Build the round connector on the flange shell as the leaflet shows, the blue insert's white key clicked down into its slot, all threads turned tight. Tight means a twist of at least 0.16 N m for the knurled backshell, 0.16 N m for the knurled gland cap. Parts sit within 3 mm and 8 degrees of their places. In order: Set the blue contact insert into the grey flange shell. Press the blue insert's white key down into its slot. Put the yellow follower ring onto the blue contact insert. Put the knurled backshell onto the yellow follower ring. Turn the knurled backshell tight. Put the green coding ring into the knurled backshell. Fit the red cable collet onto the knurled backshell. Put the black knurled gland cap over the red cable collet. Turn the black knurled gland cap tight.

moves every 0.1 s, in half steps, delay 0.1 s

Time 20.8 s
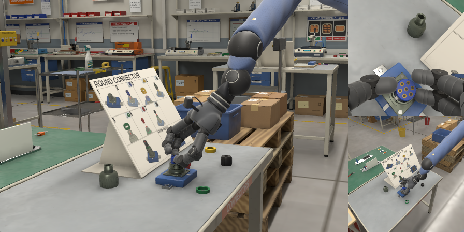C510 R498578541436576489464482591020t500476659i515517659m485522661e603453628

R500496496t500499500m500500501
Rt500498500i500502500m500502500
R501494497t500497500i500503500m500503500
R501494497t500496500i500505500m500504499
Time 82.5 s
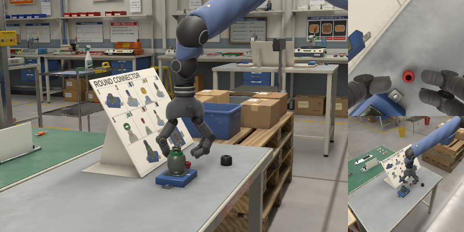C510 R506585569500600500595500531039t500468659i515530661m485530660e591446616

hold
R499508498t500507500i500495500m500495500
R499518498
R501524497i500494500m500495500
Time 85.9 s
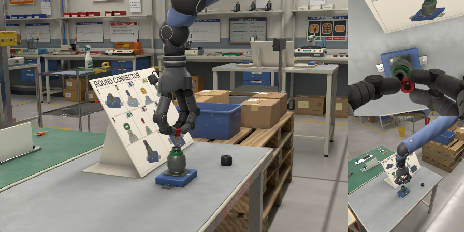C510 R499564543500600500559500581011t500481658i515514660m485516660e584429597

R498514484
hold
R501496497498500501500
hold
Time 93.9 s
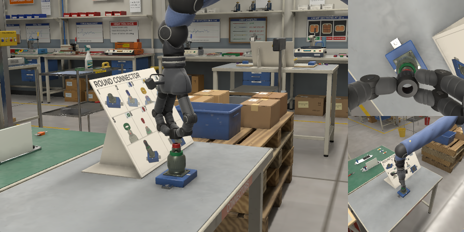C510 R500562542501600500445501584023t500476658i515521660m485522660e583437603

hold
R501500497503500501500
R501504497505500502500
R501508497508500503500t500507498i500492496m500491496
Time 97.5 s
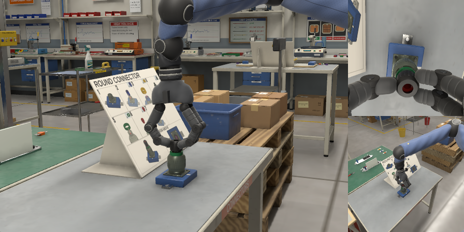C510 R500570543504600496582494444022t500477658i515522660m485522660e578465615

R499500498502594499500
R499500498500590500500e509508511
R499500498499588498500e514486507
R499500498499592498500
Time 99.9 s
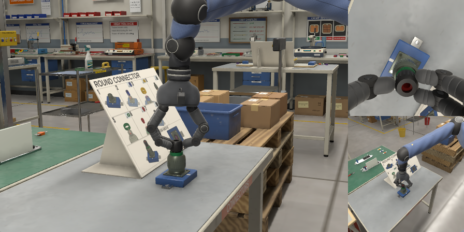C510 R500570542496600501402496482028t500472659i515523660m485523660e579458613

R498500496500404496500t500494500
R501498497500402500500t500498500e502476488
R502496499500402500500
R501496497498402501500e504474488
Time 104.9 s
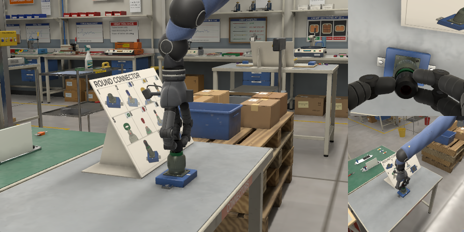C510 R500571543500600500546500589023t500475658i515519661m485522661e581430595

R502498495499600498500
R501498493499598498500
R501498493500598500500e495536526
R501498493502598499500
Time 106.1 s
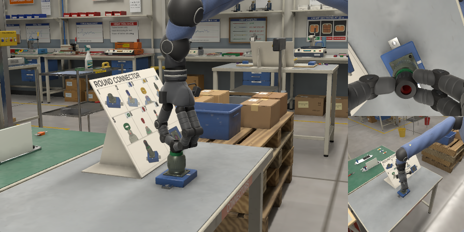C510 R500571543500600500548500412022t500475658i515519661m485521661e580447607

R496498495502598499500
R496498495502598499500e492530512
R494498496502600499500
R495498498502600499500e493528509
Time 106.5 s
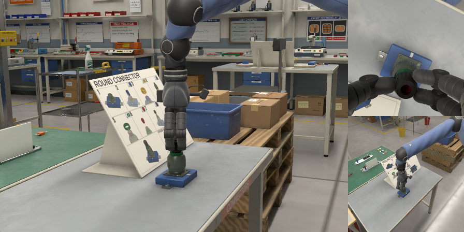C510 R500571542500600500468500405022t500475658i515518661m485521661e579453610

R495498498502600499500
R496498500502598499500
R496498500499600498500e496528510
R498498501499600498500
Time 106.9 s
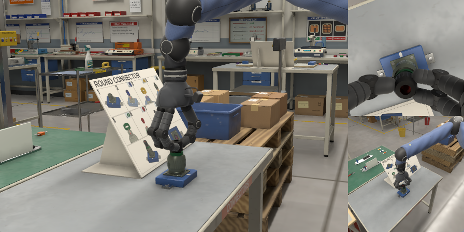C510 R500571542500600500413500451022t500474658i515518661m485521661e579459612

R498498501501600497500
R498498501501590497500e493524505
R498498501502554499500
R500498500502518499500
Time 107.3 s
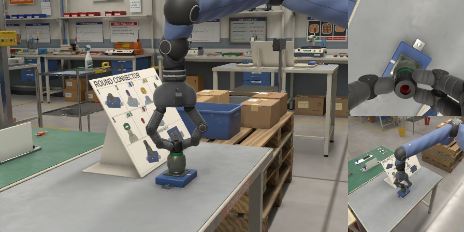C510 R500571542500600500400500500022t500474659i515518660m485521661e578462614

hold
hold
R499498498t500507498i500495498m500493497e501492497
R501496497t500502499i500498499m500498499e501484493
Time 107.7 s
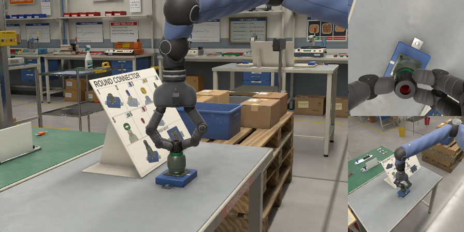C510 R500571542500600500400500501023t500474659i515518661m485521661e578462613

R500494496t500499500i500501500m500501500e501480491
R499494498500494500500t500498500i500502500m500502500e503476490
R500496500500460500500t500497500i500504500m500504500e503478492
R501500502500422500500t500496500i500506500m500506500
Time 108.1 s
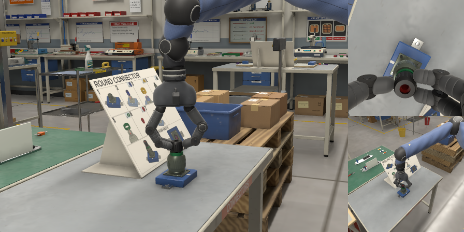C510 R500571542500600500402500481029t500471659i515521661m485524661e578456611

R500502500498404501500t500493501i500510500m500507500e503480492
R502500499498402501500t500496499i500508499m500505499
R501496497499400503500t500500499
R500496496501402502500e501474487
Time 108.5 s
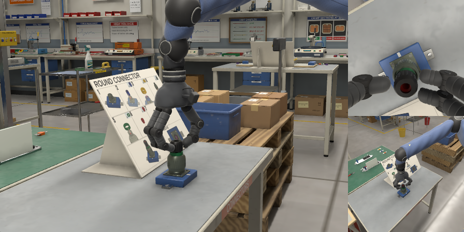C510 R500571542500600500440500420040t500467658i515529660m485529660e579451609

R500498496500402500500t500502500
R500498496500406500500e500476485
R500498500498410501500e503492497
R501496497498410501500
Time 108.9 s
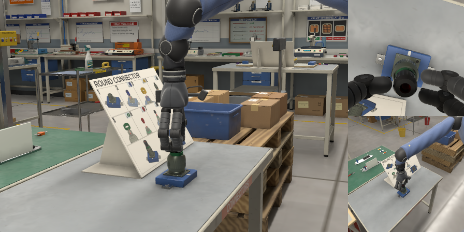C510 R500571542500600500498500400039t500469658i515530660m485530660e580446606

R502498499501408502500
R501498497501404502500
R500496496498402501500e501474482
R500496496500402500500
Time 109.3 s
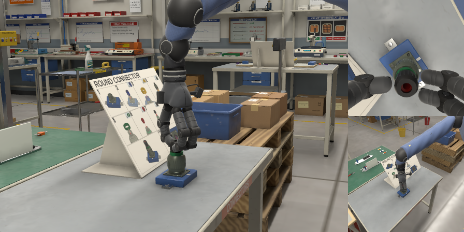C510 R500571542500600500564500423039t500469658i515530660m485530660e580441603

R501496497501404502500
R501498497499404503500e503476481
R501498497498402501500
R501496497500402500500
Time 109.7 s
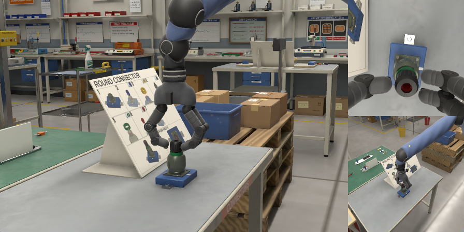C510 R500571542500600500600500494039t500469658i515530660m485530660e581435599

R499498498501402502500e500470474
R498498496499400503500
R501498497498398501500
R501496497498398501500e500472470
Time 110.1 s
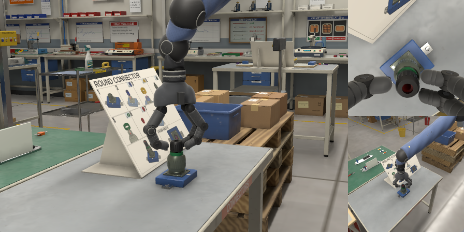C510 R500571542500600500577500564039t500469658i515530660m485530660e581428593

R501496497501398502500
R501496497501398502500
R501498497498398501500
R499498498498398501500e498474464
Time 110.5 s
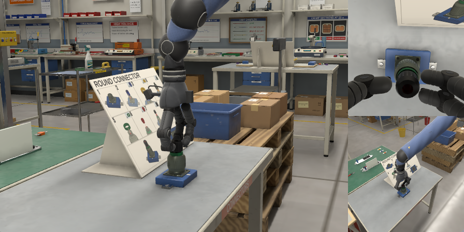C510 R500571542500600500511500599039t500469658i515530660m485530660e581421585

R501498497498398501500
R500496496501398502500
R501496497501412502500
R501496497500452500500
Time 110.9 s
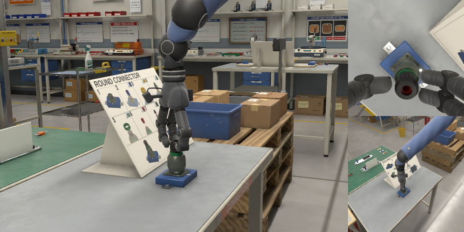C510 R500571542500600500450500586039t500469658i515530660m485530660e581415576

hold
hold
hold
R501498497t500505500i500495500m500495500
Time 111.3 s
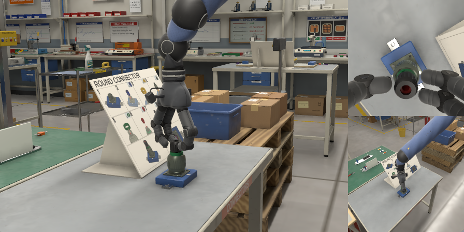C510 R500571542501600500445500584038t500469658i515530660m485530660e581415576

hold
Rm500495500
Rt500503500i500495500m500495500
Rt500497500i500495500m500495500
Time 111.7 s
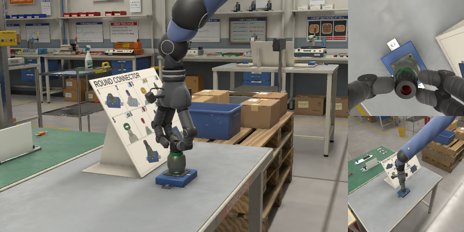C510 R500571542501600500445500584028t500473659i515524660m485523660e581415576

Rt500497500m500495500
Ri500495500m500501500
Ri500495500m500501500
Ri500495500
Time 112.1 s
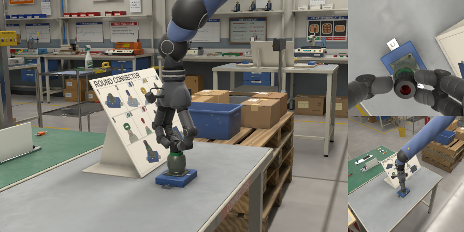C510 R500571542501600500445500584028t500470659i515519660m485523660e581415576

Rt500503500i500500499m500499500
Rt500507498i500498498m500496498
Rt500510496i500495497m500493497
Rt500507497
Rt500506498i500494498m500494498
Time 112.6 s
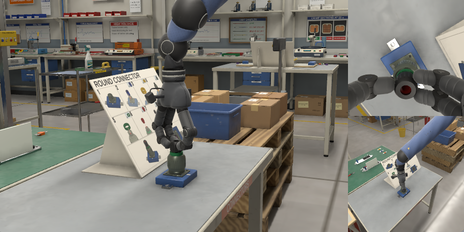C510 R500571542501600500445500584024t500474658i515519660m485522660e581415576

R501498497500516500500
R501498497500554500500e497528540
R501498497500588500500
R501498497500602500500t500507497i500493497m500492497
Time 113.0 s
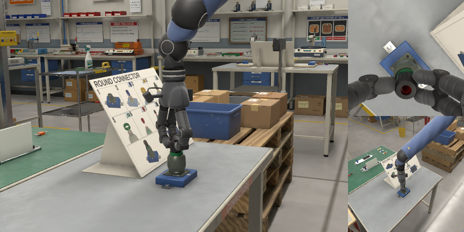C510 R500571543500600500487500599023t500474658i515519660m485522660e582419582

R503498497502604499500t500508496i500492496m500491496
R502498495501604497500e495536535
R502498495499604498500
R502498495500602500500
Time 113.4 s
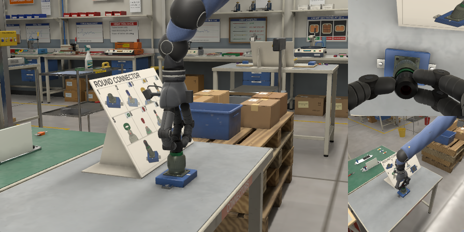C510 R500571543500600500552500585023t500475658i515519660m485522660e582426591

R502498495502602499500e493536531
R501498493502600499500
R501498493500598500500e494536528
R501498493500600500500
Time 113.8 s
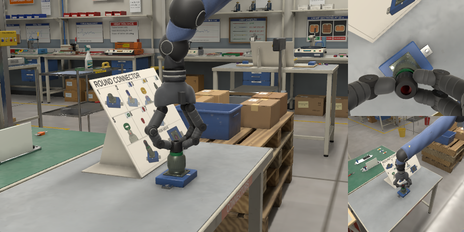C510 R500571543500600500596500528023t500475658i515519660m485522660e581433597

R500498494500600500500
R499498492500598500500e494536522
R499498492500600500500e492534518
R497498493502600499500e492534518
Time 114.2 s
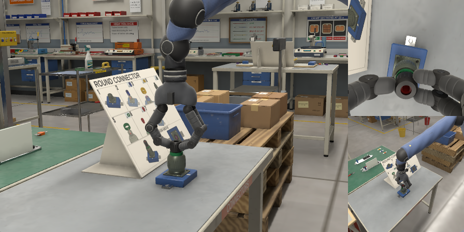C510 R500571543500600500585500448023t500475658i515519660m485522660e581439602

R497498493502600499500e492534518
R497498493500600500500e494534518
R496498495500598500500e494534518
R496498495502598499500
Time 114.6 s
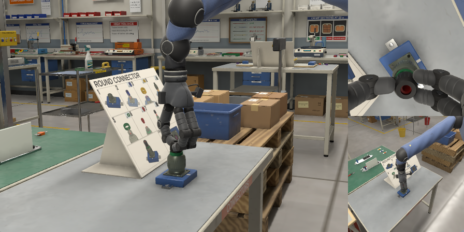C510 R500571543500600500537500407023t500475658i515519660m485521660e580446606

R496498495502600499500
R496498495502600499500e493532514
R495498498502600499500
R495498498502600499500e494530511
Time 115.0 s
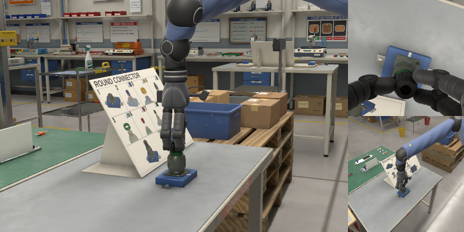C510 R500571542500600500465500406023t500474658i515519660m485521660e579452610

R495498498502600499500
R496498500502600499500e496528510
R496498500502600499500
R498498501501600497500e496528510
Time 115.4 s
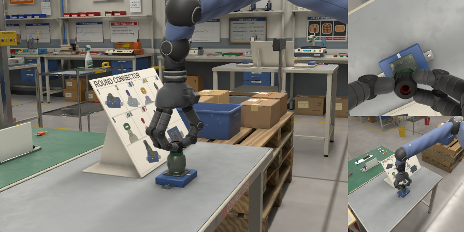C510 R500571542500600500411500454023t500474658i515518660m485521660e578458612

R498498501499596498500
R499498503502568499500
R501498502502530499500
hold
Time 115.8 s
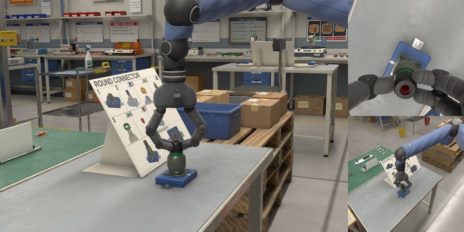C510 R500571542500600500400500501023t500474658i515518660m485521660e578462613

hold
R500496500t500507498i500493497m500494498e500488496
R499494498t500503499i500497499m500497499e503474490
Rt500499500i500501500m500501500e502474488
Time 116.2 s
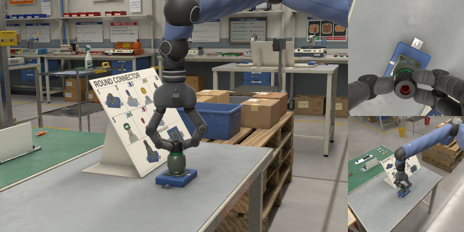C510 R500571542500600500400500501023t500474658i515518660m485521660e578459612

R499494498500492500500t500498500i500502500m500502500e503478492
R500496500500458500500t500497500i500504500m500503500e503480492
R501498502500422500500t500496500i500504500m500504500
R500500500498406501500t500494500i500509500m500507500e503478490
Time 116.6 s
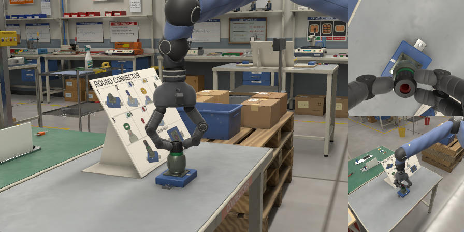C510 R500571542500600500407500463031t500469659i515522660m485525660e579454610

R501500497498402501500t500498500i500508500
R501498497501402502500
R501498497501402502500e503474486
R500496496498404501500t500501500
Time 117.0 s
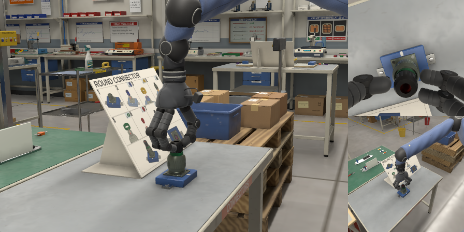C510 R500572542500600500448500415039t500468658i515529660m485530660e579448607

R501496497498408501500e502490495
R501498497500412500500
R500498500501410502500
R499496498499406503500
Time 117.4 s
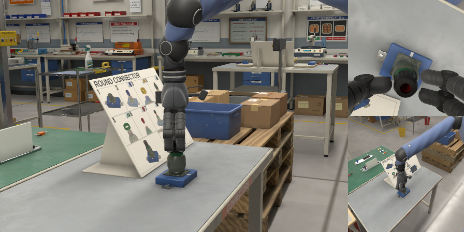C510 R500572543500600500513500401038t500469658i515530660m485530660e580444605

R500496496498404501500e502476484
R501498497500402500500
R500496496501402502500
R501498497499402503500e501474480
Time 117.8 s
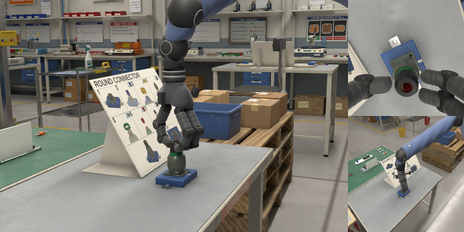C510 R500571542500600500582500442038t500469658i515530660m485530660e580439601

R501498497498402501500
R501496497501402502500
R501498497501412502500e499476477
R501496497500446500500
